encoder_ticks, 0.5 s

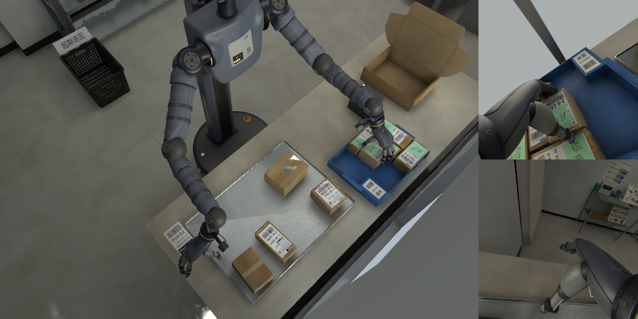R joints 52 49 -38 53 17 -80 109, 609 -657 118, 33 -13 -94, -28 -96 3, 96, tips 15 -21 118, 20 111 122, 3 115 121, -12 115 117, -28 113 96. L joints 51 12 -24 54 24 -64 14, 737 193 74, -3 -9 -100, -100 1 2, 92, tips 16 8 124, 21 -99 126, 3 -99 126, -12 -99 122, -28 -96 107. Torso joints 704. Base. Camera 937 -700 1426, -38 29 -88, 68 73 -4
2638,2611,1610,2646,2240,1142,3285,96,15,-21,118,20,111,122,3,115,121,-12,115,117,-28,113,96,2629,2182,1769,2665,2318,1320,2205,92,16,8,124,21,-99,126,3,-99,126,-12,-99,122,-28,-96,107,704,0,0,2048

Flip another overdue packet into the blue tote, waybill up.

2638,2611,1610,2646,2240,1142,3284,96,15,-22,118,21,115,119,4,115,121,-12,115,117,-29,113,97,2630,2182,1769,2662,2318,1321,2204,96,16,15,122,21,-106,124,3,-106,125,-12,-106,121,-28,-103,102,704,0,0,2048
